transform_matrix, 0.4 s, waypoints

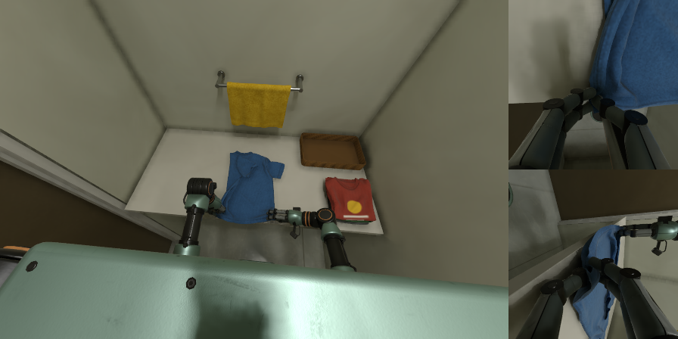R 364 -44 39, 12 89 -44, 6 44 90, 0, tips 0 -6 146, 12 1 146, -12 6 148. L 365 199 40, 0 -5 -100, -8 -100 5, 0, tips 0 6 145, 12 -4 146, -12 -5 147. Base. Head 5 57. Camera 122 6 790, 54 5 -84, 9 -100 0
right matrix: -0.990 0.061 0.124 0.364 0.138 0.436 0.889 -0.044 0.000 0.898 -0.441 0.039; gripper: 0.000; thumb: 0.000 -0.006 0.146; index: 0.012 0.001 0.146; middle: -0.012 0.006 0.148
left matrix: 0.997 -0.075 0.000 0.365 -0.075 -0.996 -0.046 0.199 0.003 0.046 -0.999 0.040; gripper: 0.000; thumb: 0.000 0.006 0.145; index: 0.012 -0.004 0.146; middle: -0.012 -0.005 0.147
base: 0.000 0.000 0.000
head: 0.087 0.995

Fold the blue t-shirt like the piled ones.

right matrix: -0.990 0.062 0.124 0.364 0.138 0.436 0.889 -0.044 0.001 0.898 -0.441 0.038; thumb: 0.000 0.025 0.126; index: 0.012 -0.021 0.133; middle: -0.012 -0.021 0.133
left matrix: 1.000 -0.028 -0.005 0.361 -0.028 -0.989 -0.142 0.185 -0.001 0.142 -0.990 0.056; thumb: 0.000 -0.022 0.126; index: 0.012 0.019 0.133; middle: -0.012 0.019 0.133
